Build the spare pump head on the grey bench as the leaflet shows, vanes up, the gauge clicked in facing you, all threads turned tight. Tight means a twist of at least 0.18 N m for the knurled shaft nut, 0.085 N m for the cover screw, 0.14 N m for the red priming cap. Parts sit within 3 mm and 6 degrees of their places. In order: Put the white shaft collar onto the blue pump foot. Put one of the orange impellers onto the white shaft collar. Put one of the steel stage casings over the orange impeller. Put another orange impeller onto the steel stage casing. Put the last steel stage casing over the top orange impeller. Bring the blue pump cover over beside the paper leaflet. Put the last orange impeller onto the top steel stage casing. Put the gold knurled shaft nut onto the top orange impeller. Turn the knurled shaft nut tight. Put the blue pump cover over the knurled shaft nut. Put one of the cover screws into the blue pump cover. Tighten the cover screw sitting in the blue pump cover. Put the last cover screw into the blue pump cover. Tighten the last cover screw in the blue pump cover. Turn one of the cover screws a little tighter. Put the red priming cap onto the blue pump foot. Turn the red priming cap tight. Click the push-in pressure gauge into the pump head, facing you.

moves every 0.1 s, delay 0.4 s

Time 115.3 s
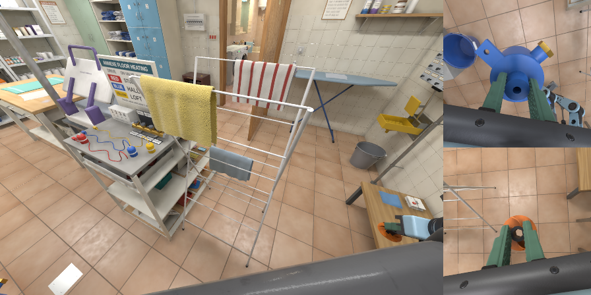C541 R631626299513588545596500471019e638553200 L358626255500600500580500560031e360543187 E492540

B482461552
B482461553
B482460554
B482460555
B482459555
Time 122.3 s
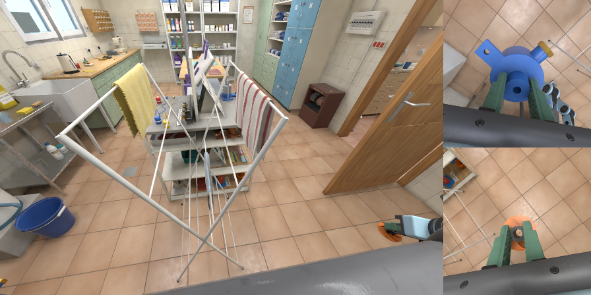C541 R631626299513588545596500471019e638553201 L358627255500600500580500560031e361543183 E492540

B499464500
B499465500
B500466500
B500466499
B500468499
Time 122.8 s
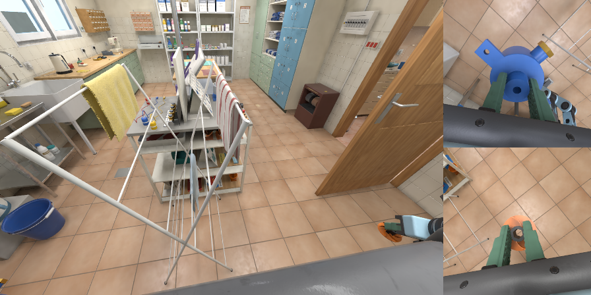C541 R631626299513588545596500471019e640553202 L358626255500600500580500560031e363543183 E492540

B500469500
B500470500
B500471500
B500473500
B500474500
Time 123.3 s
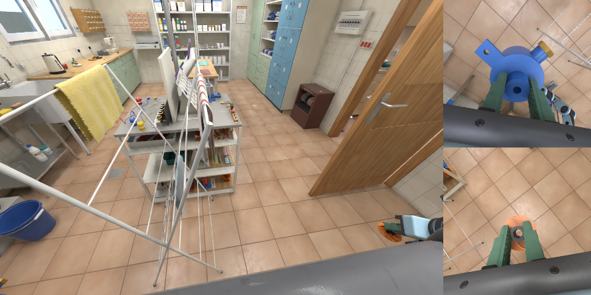C541 R631626299513588545596500471019e638553202 L358626255500600500580500560031e361543183 E492540

B500476499
B499477499
B499479500
B500481500
B500482500
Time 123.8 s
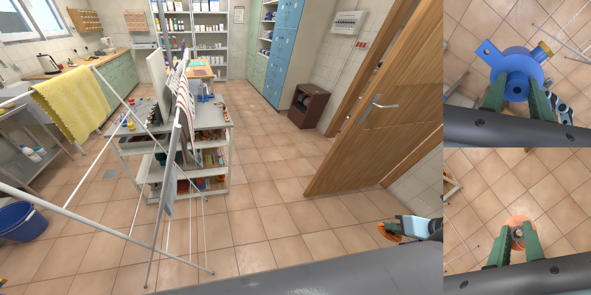C541 R631626299513588545596500471019e640553202 L358626255500600500580500560031e363543184 E492540

B500484500
B500486500
B500488500
B500489500
B500491500
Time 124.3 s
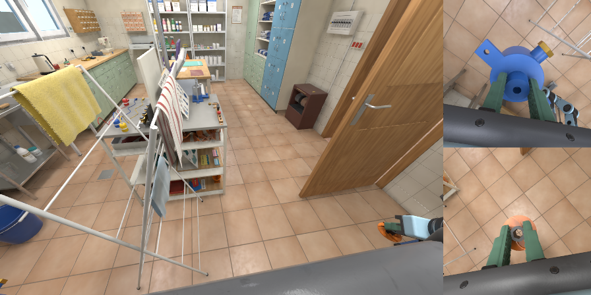C541 R631626299513588545596500471019e640553202 L358626255500600500580500560031e363543184 E492540

B500493500
B500495500
B500497500
hold
B500499501
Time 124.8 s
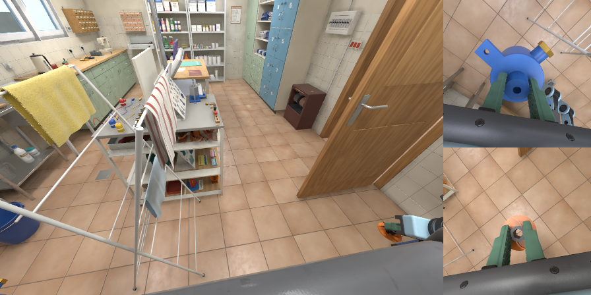C541 R631626299513588545596501471019e640553202 L358626255500600500580500560031e363543184 E492540

B501497503
B502494506
B502492509
B503490511
B503488513
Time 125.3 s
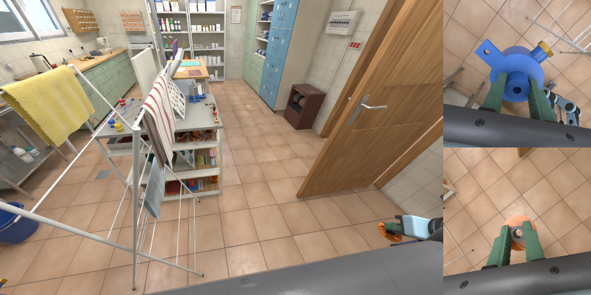C541 R631626299513588545596500471019e640553202 L358627255500600500580500560031e363543184 E492540

B504486516
B505485519
B506483521
B506480523
B507478525
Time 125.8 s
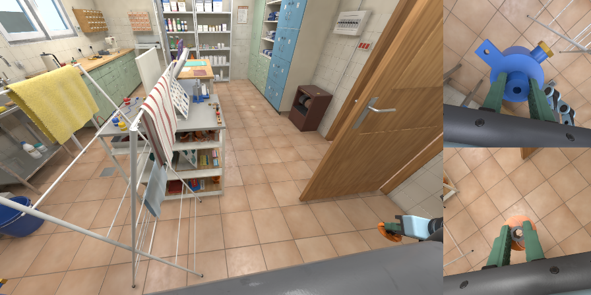C541 R631626299513588545596500471019e640553202 L358627255500600500580500560031e363543184 E492540

B507476527
B508475529
B509473532
B509472534
B509470535
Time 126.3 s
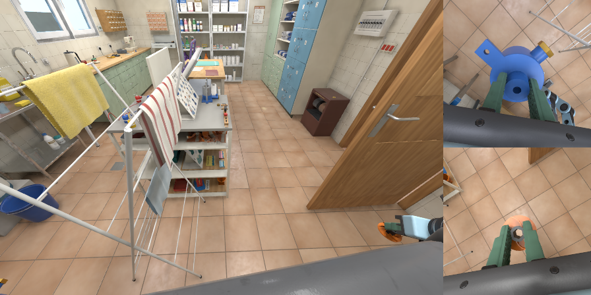C541 R631626299513588545596500471019e640553202 L358627255500600500580500560031e363543184 E492540

B510469536
B511468538
B511466540
B511465541
B512464542
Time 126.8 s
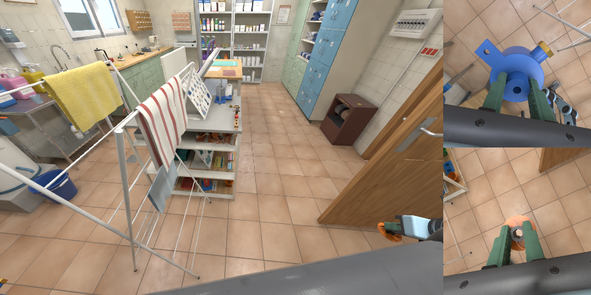C541 R631626299513588545596500471019e640553202 L358627255500600500580500560031e363543184 E492540

B512463544
B513463544
B513462545
B513461545
B513461546
